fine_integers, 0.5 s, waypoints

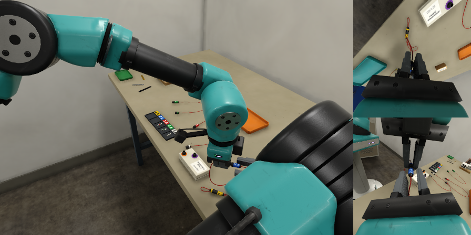R 589 -299 133, -21 98 -2, 87 20 45, 23. L 571 -253 152, 18 2 -98, 96 22 18, 11. Camera 165 -393 600, 67 46 -59, 54 -84 -4
58896,-29888,13322,-7619,-16073,-13873,2302,57124,-25277,15173,18774,23482,1910,1073

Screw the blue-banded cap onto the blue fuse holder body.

59441,-29797,14306,1805,-21065,-20925,2301,57108,-25257,15162,18774,23482,1906,0
